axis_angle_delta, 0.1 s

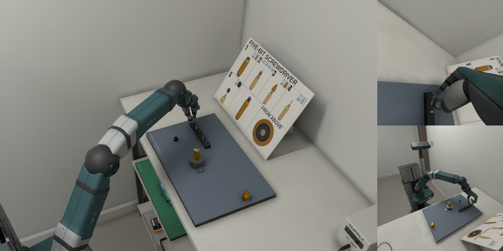R 695 234 61, 13 -17 -98, 81 59 0, 5, tips 15 32 125, 15 61 125, 6 44 74. Camera 4 -702 1068, 43 60 -67, 82 -57 1

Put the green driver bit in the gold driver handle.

position: 0.0 0.0 -1.0; rotation: 0.81 0.06 0.59 0.1; gripper: 0.5; thumb: 0.0 0.0 -0.1; index: 0.0 0.0 0.0; middle: 0.0 0.0 0.1
